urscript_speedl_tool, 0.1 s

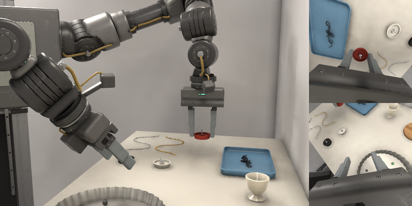R -74 209 611, 51 74 44, 65 0 -76, 64. L 127 225 861, 0 100 -1, -98 0 21, 44. Camera 298, 0 17 99, 100 1 0

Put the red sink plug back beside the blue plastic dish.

speedl(in_tool([0.000, 0.000, 0.000, 0.00, 0.00, 0.00]), a=5) # right
rq_move(108) # right
speedl(in_tool([-0.198, -0.073, 0.019, 0.00, 0.00, 0.00]), a=5) # left
rq_move(163) # left
